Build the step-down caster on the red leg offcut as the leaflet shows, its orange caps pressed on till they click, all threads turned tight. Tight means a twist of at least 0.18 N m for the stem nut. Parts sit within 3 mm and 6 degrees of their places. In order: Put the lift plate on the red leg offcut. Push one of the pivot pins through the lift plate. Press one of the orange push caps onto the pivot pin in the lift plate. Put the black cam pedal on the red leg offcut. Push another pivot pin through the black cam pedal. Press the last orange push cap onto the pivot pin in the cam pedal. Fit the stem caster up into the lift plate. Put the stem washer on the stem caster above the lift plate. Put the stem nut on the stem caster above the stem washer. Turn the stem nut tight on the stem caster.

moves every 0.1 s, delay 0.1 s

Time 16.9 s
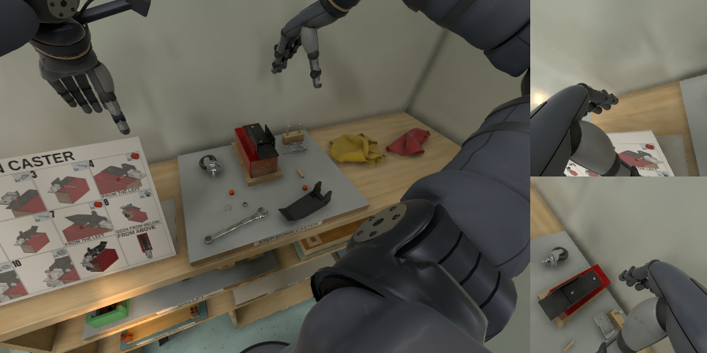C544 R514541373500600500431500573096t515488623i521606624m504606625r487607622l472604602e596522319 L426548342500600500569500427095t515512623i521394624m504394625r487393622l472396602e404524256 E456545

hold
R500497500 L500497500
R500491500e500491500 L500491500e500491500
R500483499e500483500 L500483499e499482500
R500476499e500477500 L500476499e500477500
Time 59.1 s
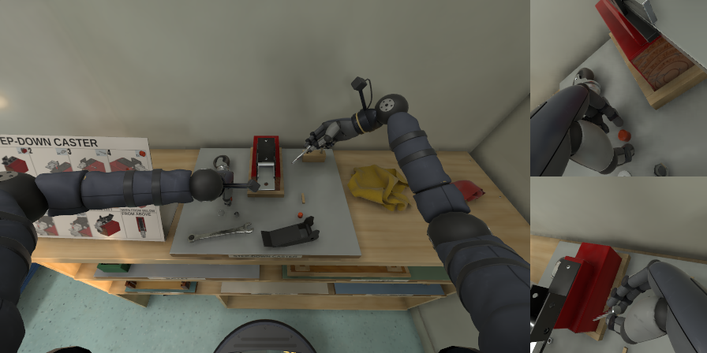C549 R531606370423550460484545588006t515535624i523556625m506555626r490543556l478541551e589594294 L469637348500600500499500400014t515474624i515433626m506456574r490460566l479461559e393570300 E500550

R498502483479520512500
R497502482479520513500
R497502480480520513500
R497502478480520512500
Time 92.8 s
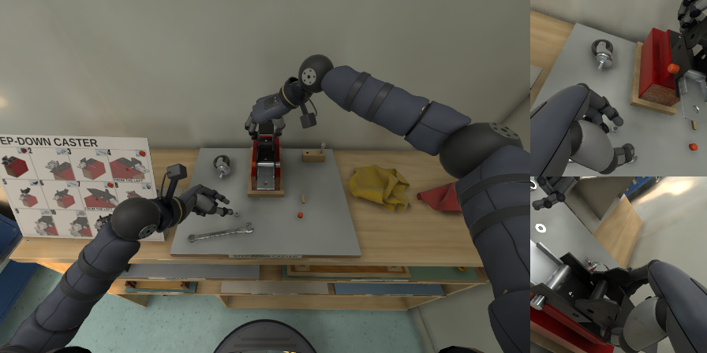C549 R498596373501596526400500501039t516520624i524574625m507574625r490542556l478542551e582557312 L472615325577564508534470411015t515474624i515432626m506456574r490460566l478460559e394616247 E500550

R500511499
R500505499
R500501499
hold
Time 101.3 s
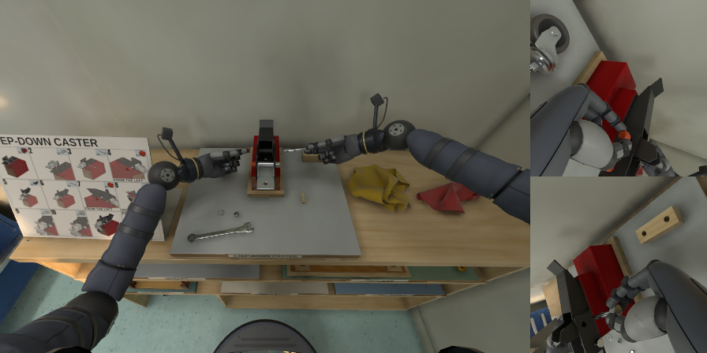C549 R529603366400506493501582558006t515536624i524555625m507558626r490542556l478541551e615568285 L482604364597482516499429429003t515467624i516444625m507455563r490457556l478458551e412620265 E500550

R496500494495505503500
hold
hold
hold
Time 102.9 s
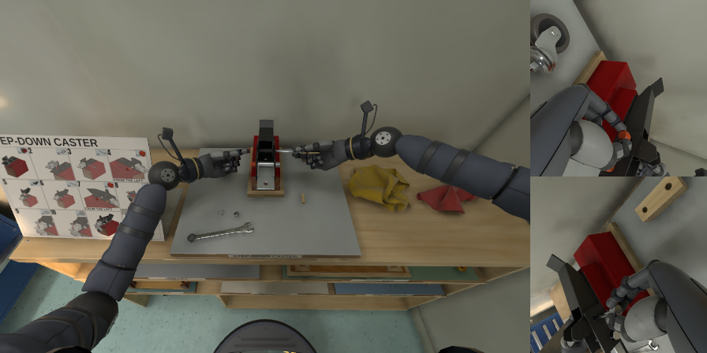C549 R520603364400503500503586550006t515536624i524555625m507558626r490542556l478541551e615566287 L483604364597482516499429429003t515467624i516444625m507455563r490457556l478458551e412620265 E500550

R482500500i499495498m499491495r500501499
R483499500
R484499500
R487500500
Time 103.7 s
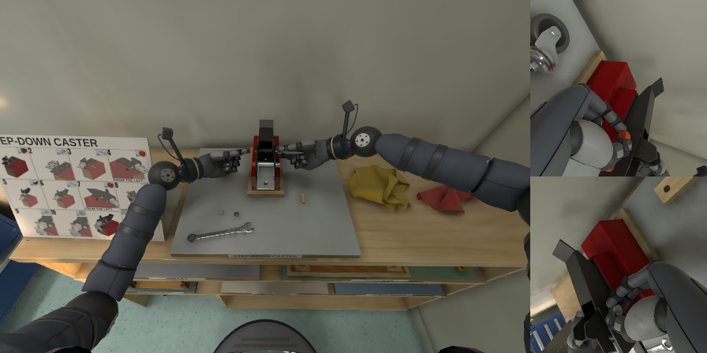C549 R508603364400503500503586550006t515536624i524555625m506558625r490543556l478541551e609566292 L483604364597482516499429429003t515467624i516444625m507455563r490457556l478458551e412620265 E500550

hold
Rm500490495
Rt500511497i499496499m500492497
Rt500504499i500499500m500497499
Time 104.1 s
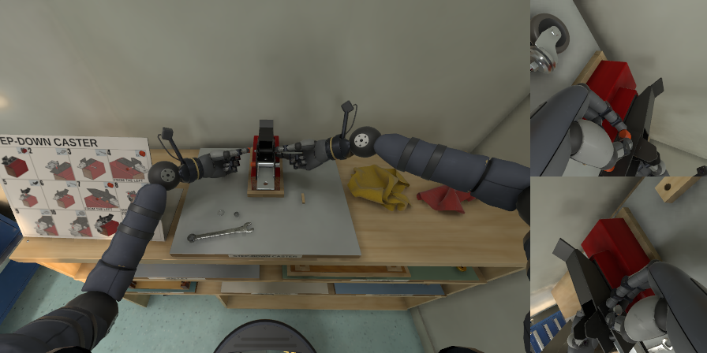C549 R508603364400503500503586550006t515536624i524555625m506558625r490543556l478541551e609566293 L483604364597482516499429429002t516467624i517443626m507455563r490457556l478458551e412620265 E500550

Rt500499500i500501500m499501500
Rt500498500i500502500m499502500
Rt500497500i500503500m500503500
Rt500496500i500504500m500504500
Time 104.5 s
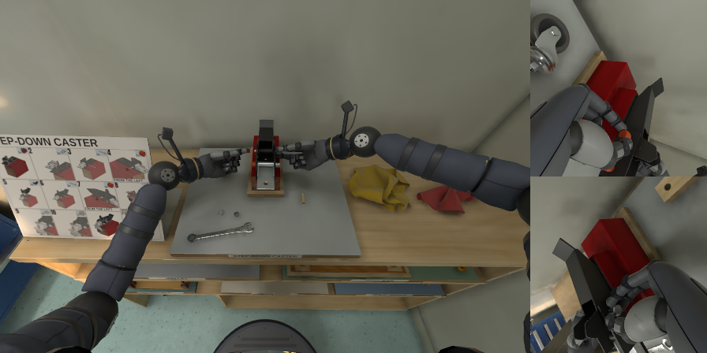C549 R508603364400503500503586550010t515534625i524557626m506560626r490543556l478541551e609566293 L483604364597482516499429429002t516467624i517443626m507455563r490457556l478458551e412620265 E500550

R500500500t500495500i500508500m500505500r500498504l500500503
Rr500499503l500499503
Rr500498506l501498506
Ri499501500r500499504l500499503
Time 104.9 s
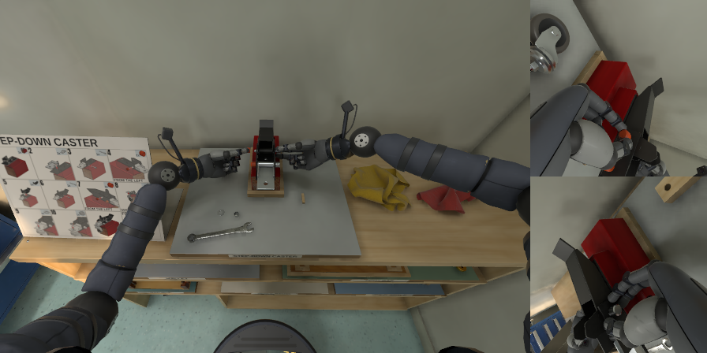C549 R508603364400503500503586550021t515529625i524565626m506565626r490542559l478541554e609566293 L483604364597482516499429429002t516467624i517443626m507455563r490457556l478458551e412620265 E500550

R501500500m500500499l500500503
R504500500500501501500r500500502l500500502
R508500499r500500502
R510500498500501502500r500500502
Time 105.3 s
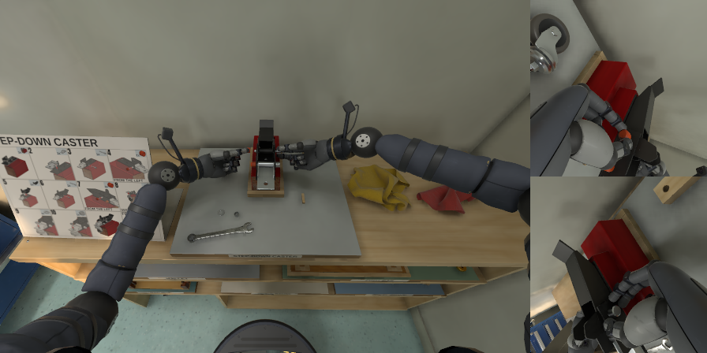C549 R509603364400502501502586550022t515528624i523565626m506565625r490540563l478540558e610566292 L483604364597482516499429429002t516467624i517443626m507455563r490457556l478458551e412620265 E500550

R509500499500501502500r500500502l501500501
R505500500r500500502
Re501497500
R500500500l500499501
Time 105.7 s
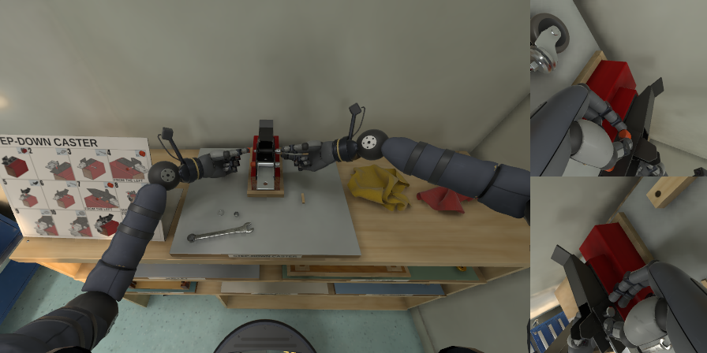C549 R512603363400500502501586550022t515528625i523565626m506565625r490540566l479540559e612567290 L483604364597482516499429429002t516467624i517443626m507455563r490457556l478458551e411620265 E500550

hold
Rt500505500i500495500m500497500
Rm500496500
Rt500505500i500494500m500496500
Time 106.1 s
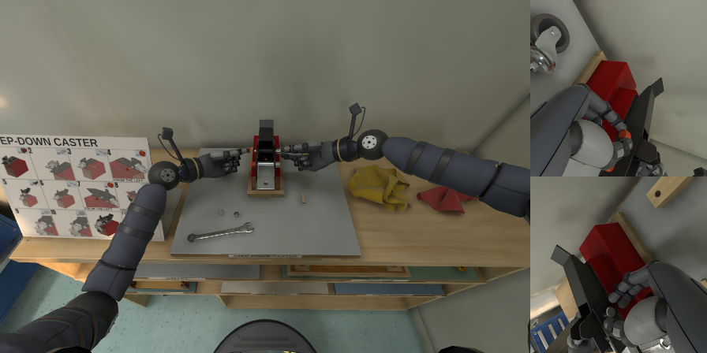C549 R512603363400500502501586550018t515531625i523563626m506564625r490540566l479539560e612566290 L483604364597482516499429429002t516467624i517443626m507455563r490457556l478458551e412620265 E500550

Rt500505500i500494500m500496500
Rt500505500m500496500
Rm500496500
Rt500504499i500497499m500499500
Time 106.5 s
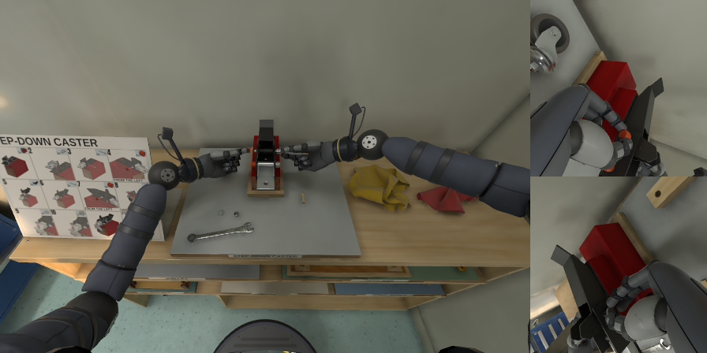C549 R512603363400501502501586550006t515537625i523556626m506559625r490540566l479539560e612566290 L483604364597482516499429429002t516467624i517443626m507455563r490457556l478458551e412620265 E500550

Rt500501500i500500499m500498500
Ri500501500
R498500500t500499500
R496500500
R495499500
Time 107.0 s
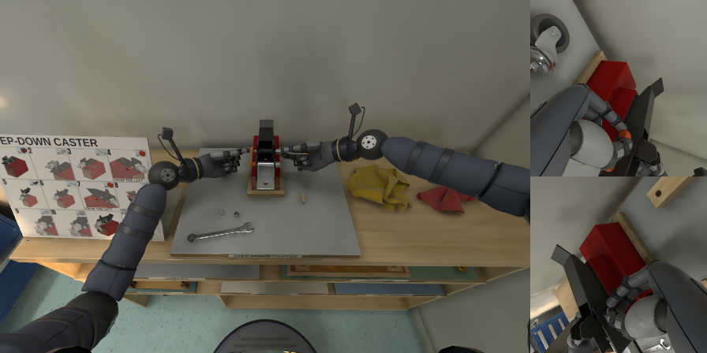C549 R512603363400500502501586550003t515538624i523556625m506556625r490540566l479539560e612566290 L483604364597482516499429429002t516467624i517443626m507455563r490457556l478458551e412620265 E500550

R495499500
hold
hold
R498500499m501501501
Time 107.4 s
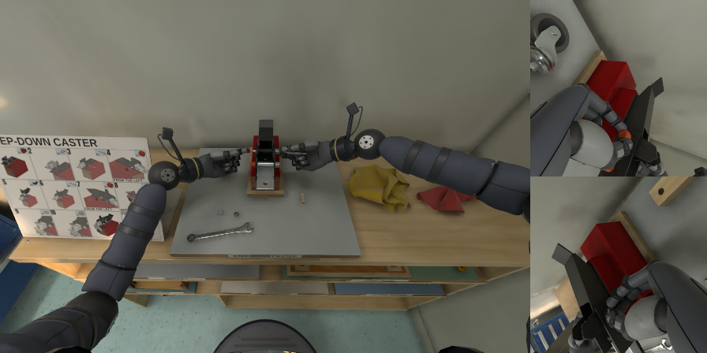C549 R511603364400501502501586550003t515538624i523556625m506555624r490540566l479539560e611566291 L483604364597482516499429429002t516467624i517443626m507455563r490457556l478458551e411620265 E500550

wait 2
L501500500500502502500
Rm500501502 L503500501500503505500
L504500501500503505500
Rm500502502 L505499500
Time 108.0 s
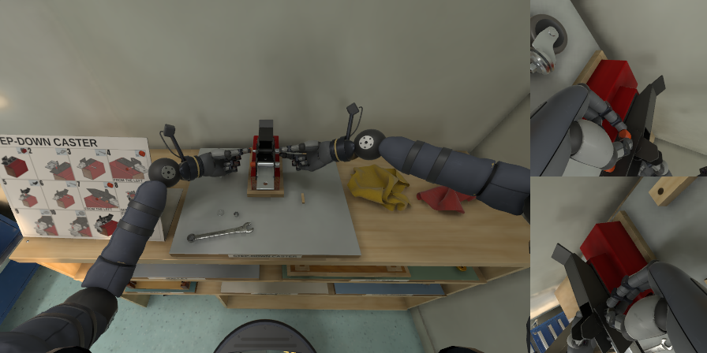C549 R511603364400501502502586550003t515538624i523556625m507555625r490540566l479539560e611566291 L484604364598487514500429429002t516467624i517443626m507455563r490457556l478458551e411619267 E500550

L506500499
L506499499500500500500
Rm500503501
hold
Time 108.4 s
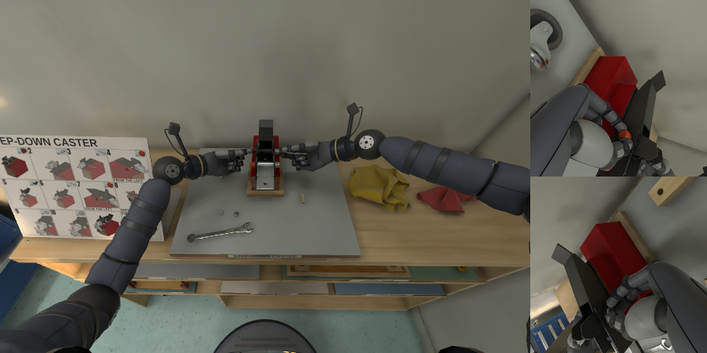C549 R511603364400501502502586550003t515538624i523556625m506555625r490540566l479539560e611566291 L486604364598488513500429429002t516467624i517443626m507455563r490457556l478458551e412618268 E500550

Rm500503501 L499500500
hold
Rm500503502 Lt501487496i501514495
Lt500496499i500505499
Lt500501500i500499500
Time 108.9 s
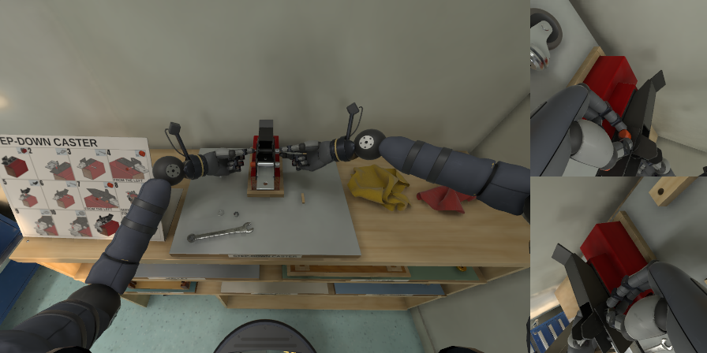C549 R511603364400501502501586550003t515538624i523556625m506555625r490540566l479539560e611566291 L486604364598488513500429429002t516467624i516443626m507455563r490457556l478458551e412618268 E500550

Rm500504502 Lt500502500i501498500
Lt500503500i500497500
Rm501504502 Lt500504500i500496500
Li500496500m500500501
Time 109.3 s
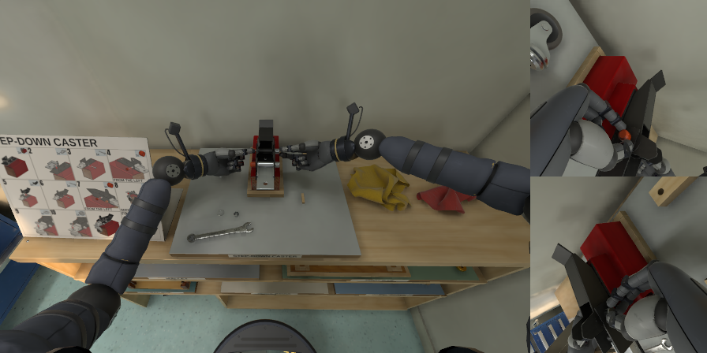C549 R511603364400501502501586550003t515538624i523556625m506555625r490540566l479539560e611566291 L486604364598488513500429429006t516469624i516440626m507455563r490457556l478458551e412618268 E500550

Lt500501500i499496499m500500502r500501502l500501501
Lm500501507r500502506l500502505
Lm500501504r500501504l500501504
Rm500504502 L499500500500500501500m499501507r500503504l501501506
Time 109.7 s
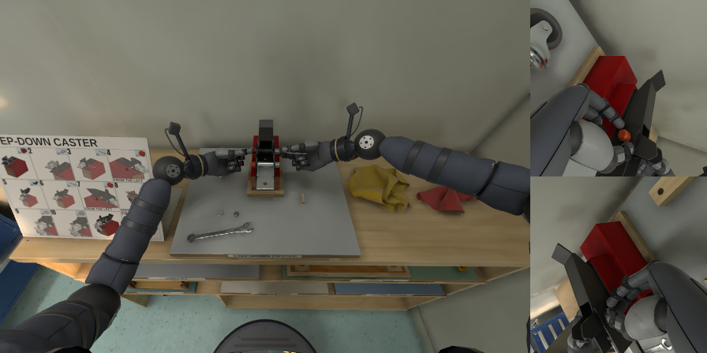C549 R511603364400501502501586550003t515538624i523556625m507555625r490540566l479539560e611566291 L486604364598488513500429429011t516472624i516435625m507456566r490458558l478460552e412618268 E500550

L496499500500502506500m499500505r500502504
L492497501499504511500m500500505l501501504
Rm500504502 L489497502499504513500
L490497501499503512500r500499502
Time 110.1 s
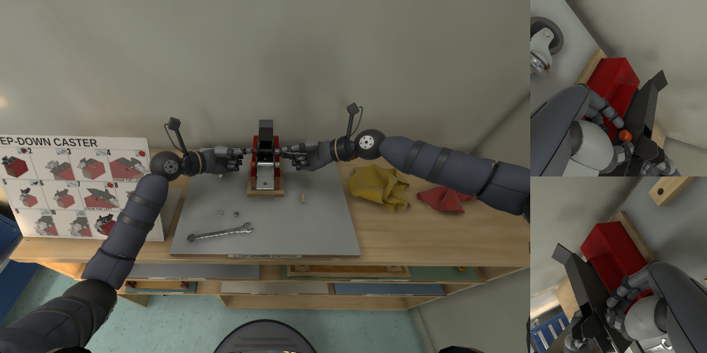C549 R511603364400501502501586550003t515538624i523556625m506556625r490540566l479539560e611566291 L485604364599496510504429430011t516472624i515434625m506457573r490461564l479461558e409616271 E500550

L494498500500502508500
L498500500500501503500
hold
hold
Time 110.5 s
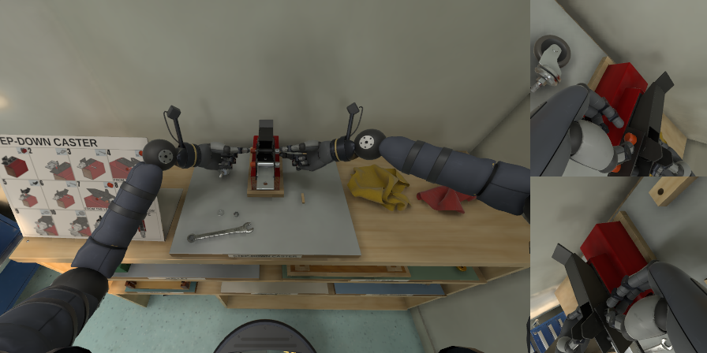C549 R511603364400501502501586550003t515538624i523556625m506556625r490540566l479539560e611566291 L482603364599509507511430430011t516472624i515434625m507457574r490460566l479461560e406612275 E500550

Rm501505502 Lt500497500i500503500
Lt499496500
Li500504500
Lt499497500i500504500
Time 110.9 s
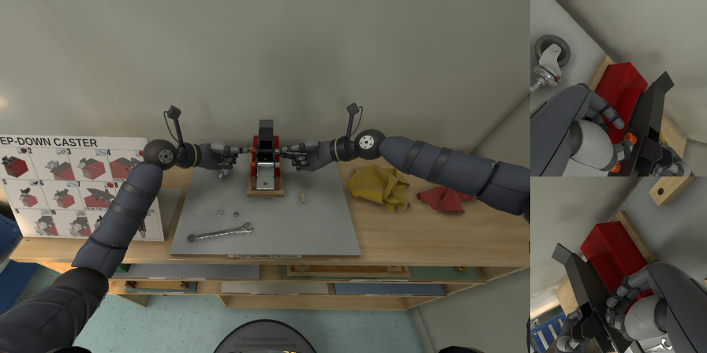C549 R511603364400501502501586550003t515538624i523556625m507556625r490540566l479539560e611566291 L482603364599508507511430430007t515469624i515437625m507456574r490460566l479461560e406612275 E500550

Lt500497500i500504500
Lt500497500i500504500
Rm500504503 Lt500497500i500504500
Lt500497500i500504500
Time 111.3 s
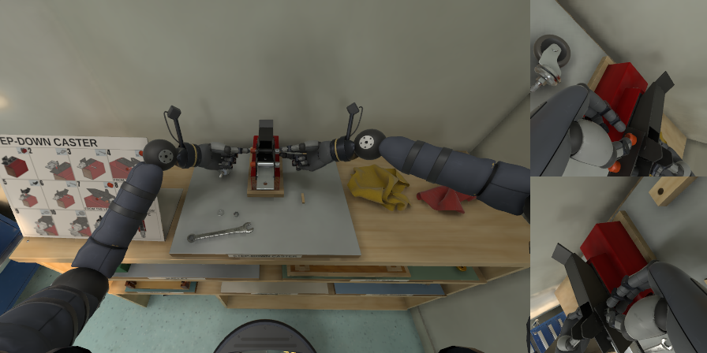C549 R511603364400501502501586550003t515538624i523556625m507556625r490540566l479539560e611566291 L482603364599508507511430430001t515465624i516442625m507456574r490460566l479461560e406612275 E500550

Lt500497500i500504500
Lt500497500i500504500
Lt500497500i501505500
Lt500497501
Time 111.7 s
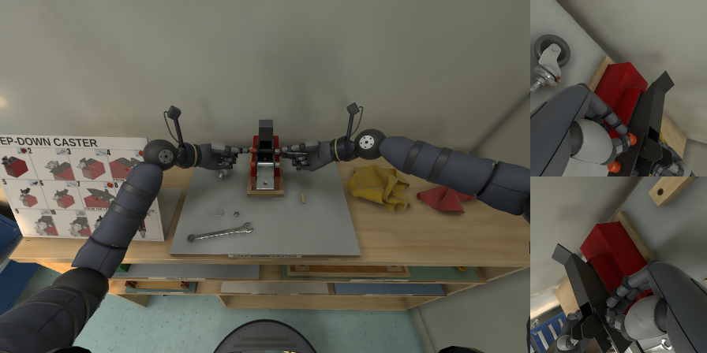C549 R511603364400501502501586550003t515538624i523556625m506556626r490540566l479539560e611566291 L482603364599508507511430430000t515462624i516446626m507456574r490460566l479461560e406612275 E500550

Lt500496500
Rm500505502 L502500500t500498500
L504500500t501490496i502511496m500500499r500500499l500500499
R494500500 L506499500t501495498i501506498m500500497r500500497l500500497
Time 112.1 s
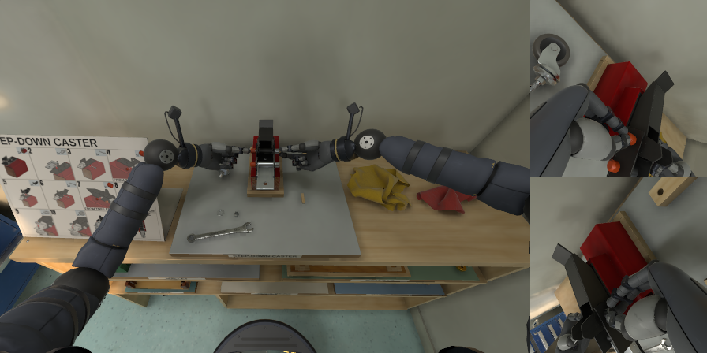C549 R511603364400501502502586550003t515538624i523556625m506556626r490540566l479539560e611566291 L483604364599508507511430430000t515460625i517448626m507456574r490460566l479461560e406613275 E500550

R492500500 L507500500
R489499499 L509500500t502486495i502516493m500500497r500500497
R487499499 L511500499t502485495i503518493m500500497r500499498l501499498
R484499499 L514501499t502484494i502518492r500499498
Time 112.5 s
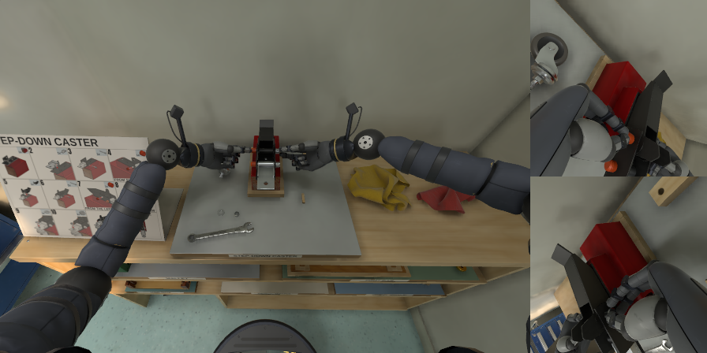C549 R511603364400501502502586550003t515538624i523556625m506554623r490540566l479539560e611566291 L484603365599508507511430430000t514458624i518449625m507456570r490460562l479461557e407613276 E500550

R482498499m501508505 L517502499t503484494i503519492m500500498
R482498498t500505499i500498499m500504503 Lt504483493i504520491r500499499l500499499
Rt501512496i499494498m500500501r500500497l501501498 Lt504482493i504521490r500499499
R487499498t502519493i498491497m500496500l501500497 L511503499t504481492i504522489m500500499l500500499
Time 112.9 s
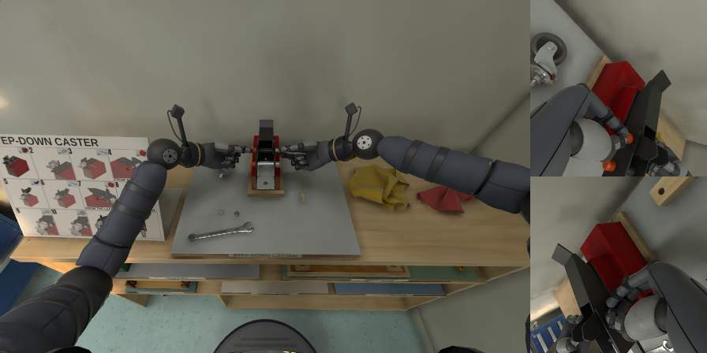C549 R510603365400501503503586551000t515539624i523555625m506553622r490540566l479539560e610566292 L484603365599509508512430430000t513458623i517449625m507456568r490459560l479459555e408613276 E500550

R493500498t503521491i498491496m500495499r500500497l501500497 L506503499i504523489r499500499
R498502499r500500497l500500497 L502502500t503486495i503518493
R501502499t503515494m500498500r500500497 L499501500t503488496i502515494
R504502499t502512495i499495498m500499500r500500497l500500498 L497501500t502491497i501510496m500500501r500500501
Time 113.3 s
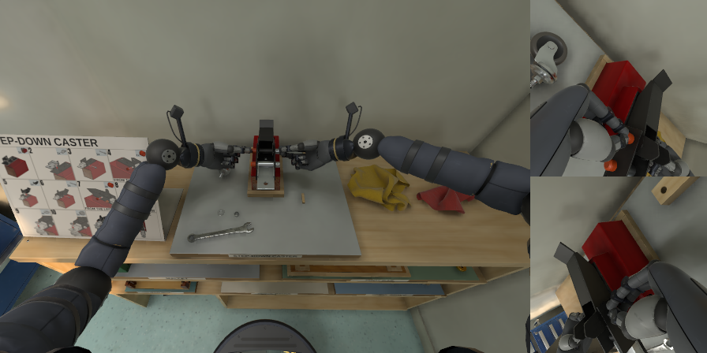C549 R510602364400500502501586551000t515544622i523552624m506550621r490540562l479539556e611566291 L484603364599508507511430430000t513458624i518450625m507456567r490459560l479460554e407613275 E500550

R505502499t502510496i499496498m500500501r500500497l501501498 L497501500t502495499i500503499m500500502r500500502l500500502
R504501499t501506497i499498499m500501500l501501498 Lt502493499i500504499m500500504r500501503l500501503
Rt500493503i501504502m500504503r500500507l500500506 Lt503485495i502514494m500500502r500500501l501500501
Rr499502506l500499506 Lt503484494i503516493m499500500
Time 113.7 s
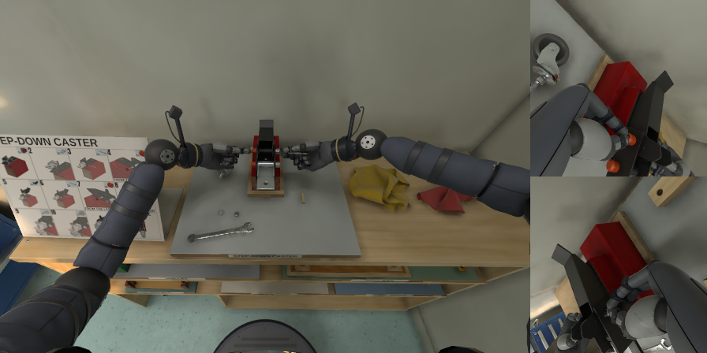C549 R512603363400501502501586550000t515544622i523553624m506553623r491540559l479540553e611567290 L483603364599508507511430430000t513459625i517449625m507456570r490459562l478460556e407613275 E500550

Rt500494502i501502501r499501505 Lt502498500i500499501m499500500
Rt500498500r500500502 Lm500500502r500501502l500501502
Lr500500502l500500502
Lt502500500i499497501m500500502r500500502l500500502
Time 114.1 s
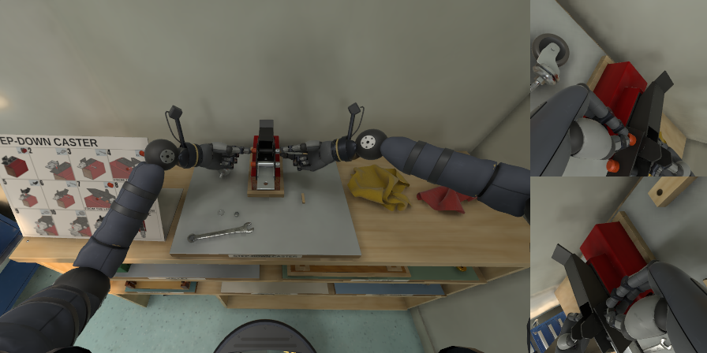C549 R512603363400501502501586550003t515538624i524556625m506555625r490541566l479539559e611566290 L483603364599508507511430430000t513461625i517449625m506456571r490459563l479461557e407613275 E500550

Lt502506500i499491501m500500502r500500502l500500502
Lt501510499i498488500m500500502
Lt501509499i499489499m500500502r500500502
Lr500500501
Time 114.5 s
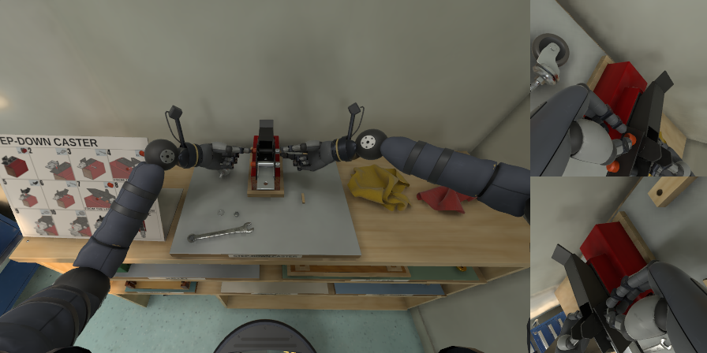C549 R512603363400501502501586550003t515538624i524556625m506555625r490540566l479539559e611566290 L483603364599508507511430430003t515467625i516441627m506456573r490459565l478461559e407613275 E500550

hold
Lt500501500
hold
L503500500
L506499500
